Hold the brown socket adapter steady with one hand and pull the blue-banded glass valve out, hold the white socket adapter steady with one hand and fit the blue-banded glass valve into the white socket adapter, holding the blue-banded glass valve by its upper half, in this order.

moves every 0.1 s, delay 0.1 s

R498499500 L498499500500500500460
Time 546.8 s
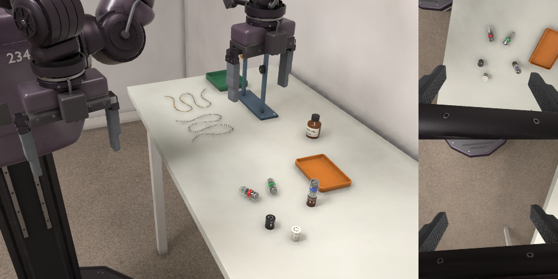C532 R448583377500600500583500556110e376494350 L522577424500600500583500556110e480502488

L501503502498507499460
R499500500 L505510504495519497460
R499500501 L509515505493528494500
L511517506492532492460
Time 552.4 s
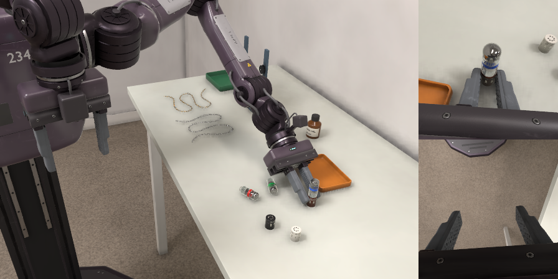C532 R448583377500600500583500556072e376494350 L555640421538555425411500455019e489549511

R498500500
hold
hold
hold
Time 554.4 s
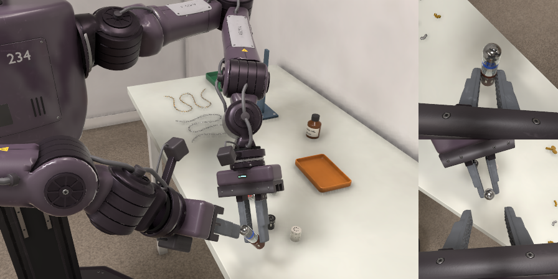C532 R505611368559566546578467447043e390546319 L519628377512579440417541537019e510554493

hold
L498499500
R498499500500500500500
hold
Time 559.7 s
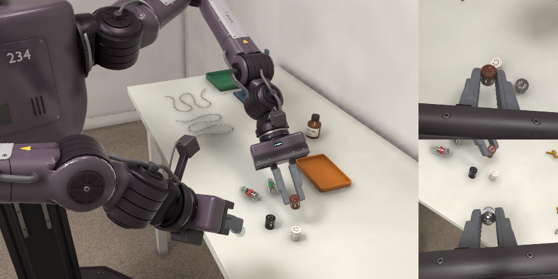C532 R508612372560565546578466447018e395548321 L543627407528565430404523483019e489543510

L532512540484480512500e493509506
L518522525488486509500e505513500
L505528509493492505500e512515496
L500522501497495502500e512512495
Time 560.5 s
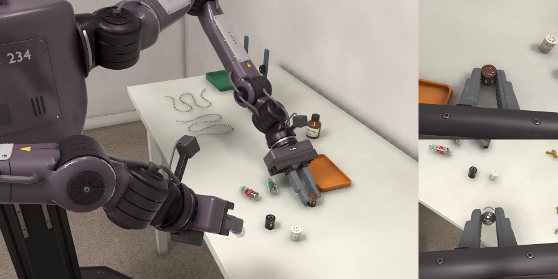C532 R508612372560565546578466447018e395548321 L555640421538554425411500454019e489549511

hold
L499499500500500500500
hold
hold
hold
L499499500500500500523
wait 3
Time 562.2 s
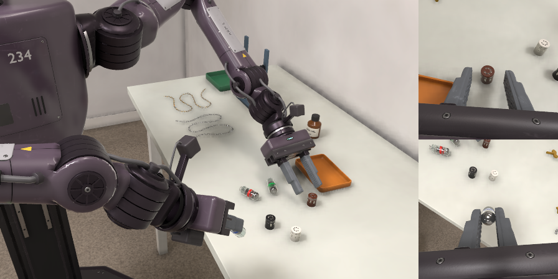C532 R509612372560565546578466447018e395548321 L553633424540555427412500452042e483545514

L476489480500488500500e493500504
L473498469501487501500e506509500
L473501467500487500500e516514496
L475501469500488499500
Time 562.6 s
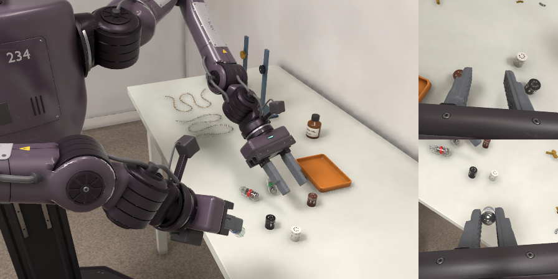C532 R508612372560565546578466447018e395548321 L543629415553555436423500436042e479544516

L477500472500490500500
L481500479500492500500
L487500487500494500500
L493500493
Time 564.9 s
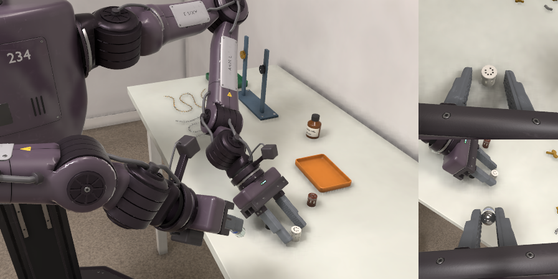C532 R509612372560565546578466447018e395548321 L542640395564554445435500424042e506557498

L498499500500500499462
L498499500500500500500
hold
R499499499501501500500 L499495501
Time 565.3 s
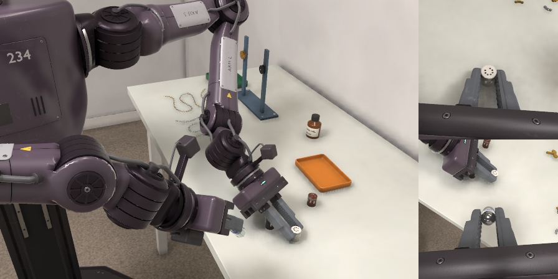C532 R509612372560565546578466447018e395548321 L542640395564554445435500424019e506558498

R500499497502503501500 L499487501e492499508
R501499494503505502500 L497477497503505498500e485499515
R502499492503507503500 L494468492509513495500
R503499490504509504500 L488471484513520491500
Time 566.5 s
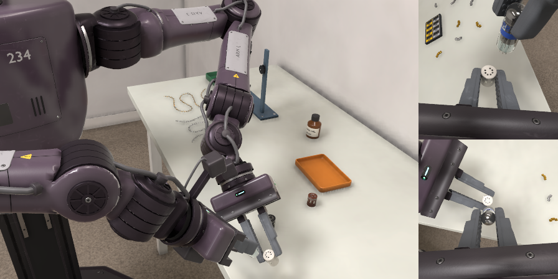C532 R514612361565567537559488420018e395551320 L524627367538562431413548495019e514560487

hold
hold
hold
hold
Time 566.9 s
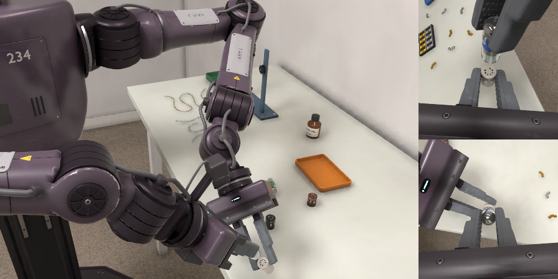C532 R514612360565567537557490418018e395552320 L522627364535563431413550501019e515560485

R501504501499499500500 L499499500500500499500
R503508502498499500500
R504509503
R503506502
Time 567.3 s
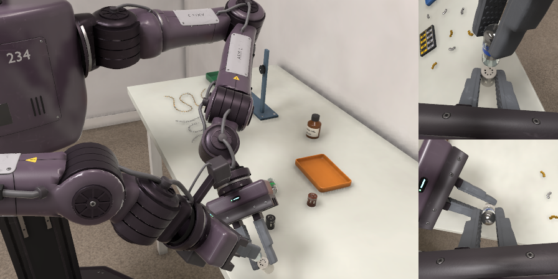C532 R515614361564567536558489419018e397552321 L522627364536562431414551501019e515560485

R501504501 L498499500
R500502501
R500502501
R500503501
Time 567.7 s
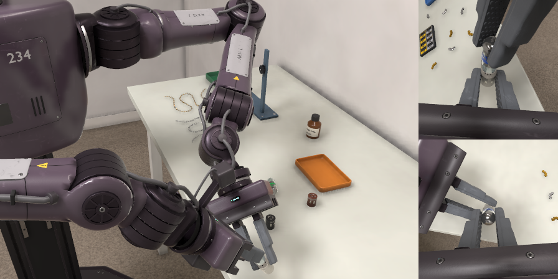C532 R516616362564568536557488419018e398554322 L522627364536562431414550501019e516560484

R501505502
R502507502
R501506502
hold
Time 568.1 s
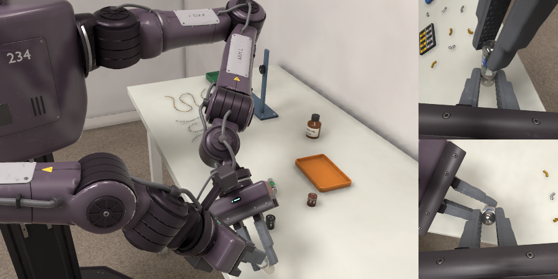C532 R517618362565567536557489419018e399555323 L523627364536563431414551501019e516560484

hold
hold
R500505502
R502507502
R502509502
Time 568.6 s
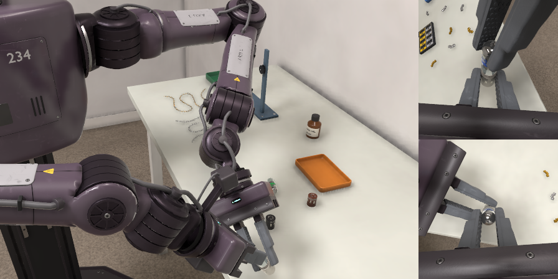C532 R518618362565567536557489419018e399555323 L523628364537563432414551501019e516560484

R502511502
R502512503
R502512502
R502511502
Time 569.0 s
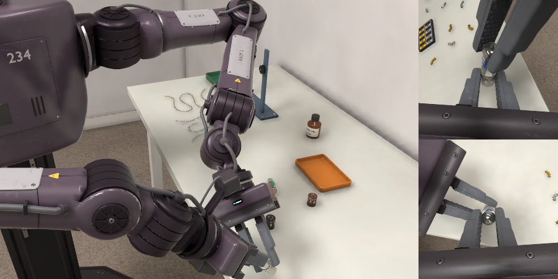C532 R519620363565567537558489419018e400556323 L524629364537564433414551501019e516560484

hold
hold
R498504500499501501500
R496499499
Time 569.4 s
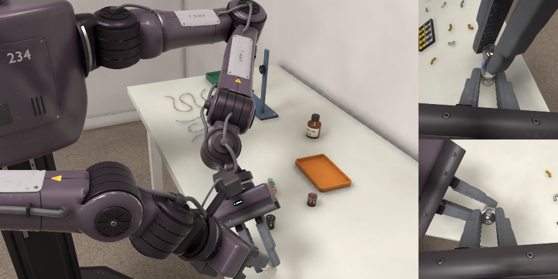C532 R519620363565567537558489419018e401557324 L524629364537564433414551501019e516560484

R495495499
R495493499
R496494499
R497495499
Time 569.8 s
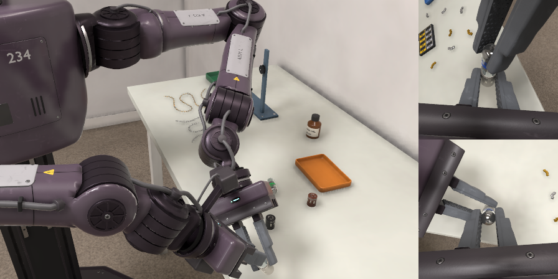C532 R517618362565567536557489419018e399555323 L522627363536563431414550501019e516560484

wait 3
R498497500500500500530
hold
hold
R498498500
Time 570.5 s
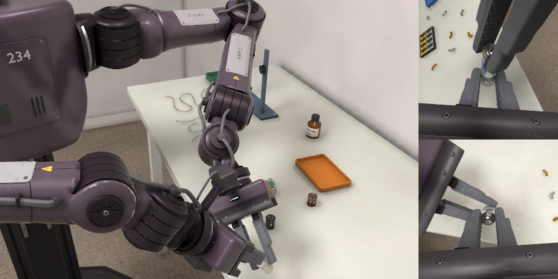C532 R517617362564568536557489419018e399554323 L522626363536562430414550501019e515560484

hold
hold
hold
hold
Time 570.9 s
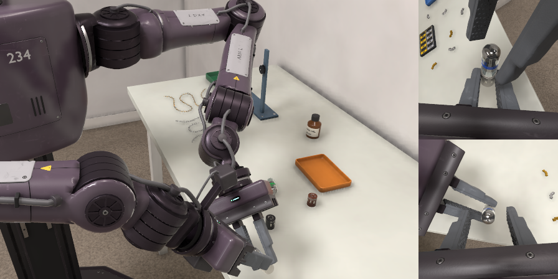C532 R517617362564568536557489419048e399554323 L522627363536562431414550501019e516560484

R496496499
R491492496
R484486492
R476479487
R470474483 L501499505499498501500
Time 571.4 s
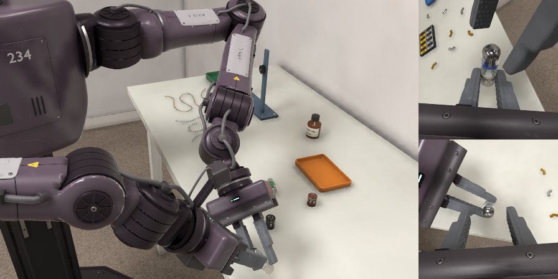C532 R514614360564568536557489419048e395552320 L522627364536562431414550501019e516560484

R465471481 L506498513498496502500
R466472481 L513498523496490505500
R470476484 L520498533492480510500
R476481488 L525497540488473513500e477496530
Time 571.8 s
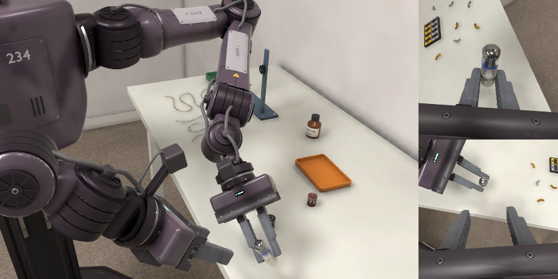C532 R500602351565567535557488418048e380546314 L525626369539562432412547492019e512559490

R483487491 L527498544485471514500e473497532
R491492495 L526503541483471513500
R496496498 L523513537483472512500
L516522527485476510500
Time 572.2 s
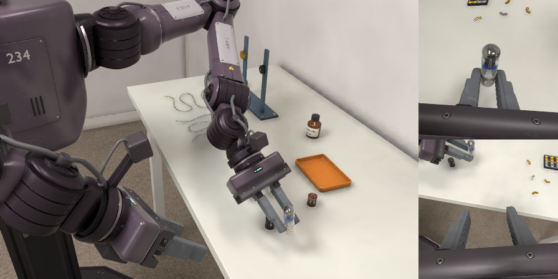C532 R492596347565567536557488419048e372544313 L537627388554557438418521447019e501557503

L507526513489484507500
L501524503494491503500
L499516501
L498508500
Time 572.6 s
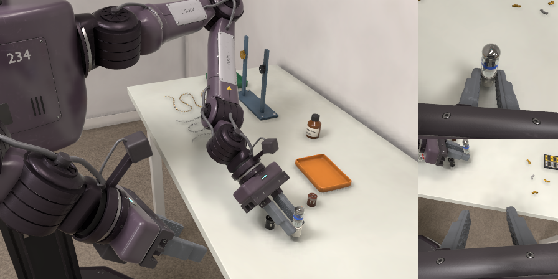C532 R492596347564568536557489419048e372544313 L542637395564554445434501425019e504557499

L498502501500500500500
hold
hold
hold
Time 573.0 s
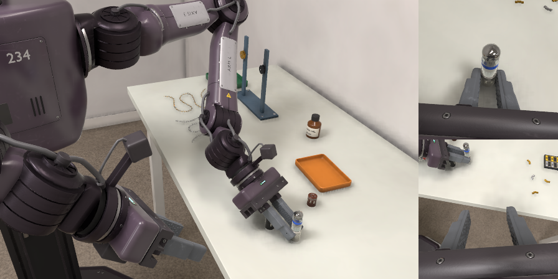C532 R492596347564568536557489419048e372544313 L542640395564553445435500424019e506558498

hold
L499500500500500500523
hold
hold
hold
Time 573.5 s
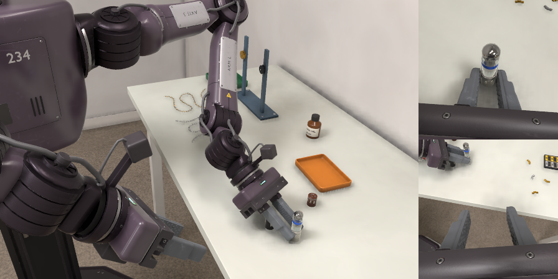C532 R492596347564568536557489419048e372544313 L542640395564554445435500424029e506558498

hold
hold
L498497500
L494494503
L490489508
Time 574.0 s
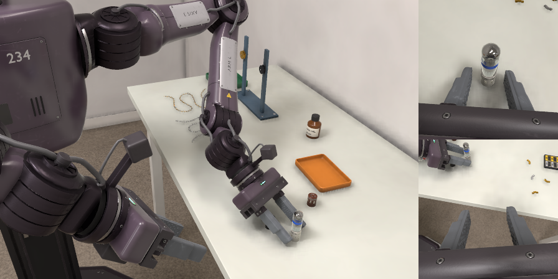C532 R492596347564568536557489419048e372544313 L542640395564554445434500424042e506558498

L486483516e480493521
L485477522e468490528
L495474527
L506475531
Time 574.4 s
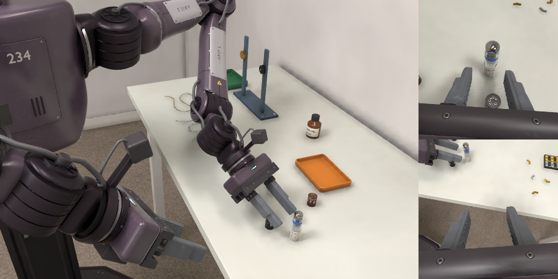C532 R492596347564568536557489419048e372544313 L537634400564554445435500424042e496554507

L510478530
L510481526
L509485520
L506490513
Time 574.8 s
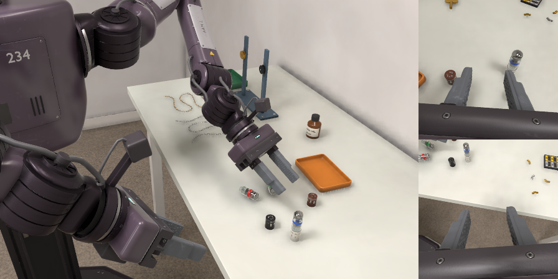C532 R492596347564568536557489419048e372544313 L540623414564554445435500424042e477546516

L502495507
hold
hold
L499499500
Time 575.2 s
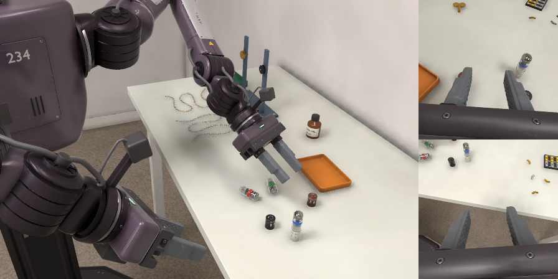C532 R492596347564568536557489419048e372544313 L542620418564554445434500425042e473543518

hold
hold
hold
hold
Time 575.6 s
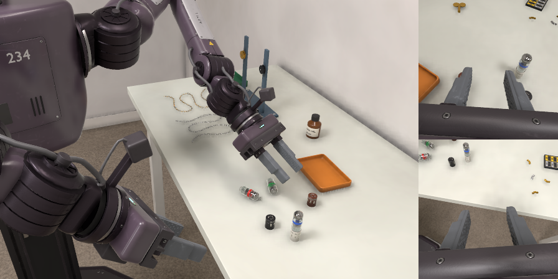C532 R492596347564568536557489419048e372544313 L542620418564554445434500424042e473543518

hold
hold
hold
hold
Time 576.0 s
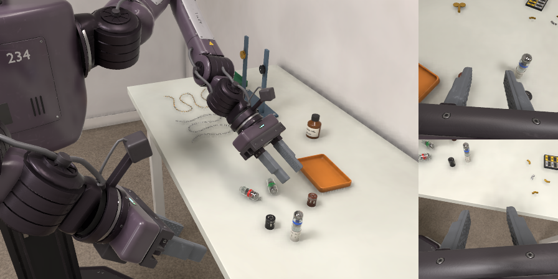C532 R492596347564568536557489419048e372544313 L542620418564554445435500424042e473543518

done
